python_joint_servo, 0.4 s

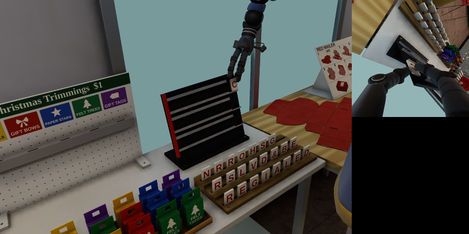R joints 99 62 -112 89 -62 33 6, 764 -436 247, -5 53 -85, -40 77 50, 31, tips 0 -12 177, 15 19 178, -15 63 178. Torso joints 851. Camera 78 490 627, 69 -58 -43, -67 -74 -9
arm.servo_j([1.719, 1.086, -1.956, 1.554, -1.086, 0.580, 0.111])
arm.gripper.move(0.031)
arm.move_thumb(0.000, -0.012, 0.177)
arm.move_index(0.015, 0.019, 0.178)
arm.move_middle(-0.015, 0.063, 0.178)
torso.move(0.851)

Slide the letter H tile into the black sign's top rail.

arm.servo_j([1.746, 1.133, -1.957, 1.586, -1.123, 0.570, 0.072])
arm.move_thumb(0.000, -0.013, 0.177)
